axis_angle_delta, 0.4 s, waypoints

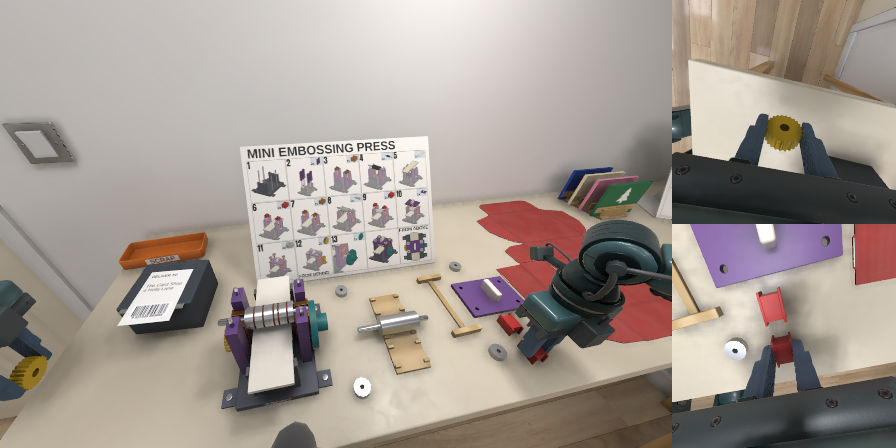R 289 -372 904, 0 0 -100, 5 -100 0, 21. L 333 384 951, 1 0 -100, 100 5 1, 37. Base. Head -8 35. Camera 116 -12 1306, 81 -11 -57, -14 -99 0

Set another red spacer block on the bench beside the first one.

right position: 0.0 0.0 -0.1; rotation: -0.97 0.23 0.06 0.5; gripper: 4.4
left position: 0.0 0.0 0.0; gripper: 0.0
base: 0.0 0.0 0.0
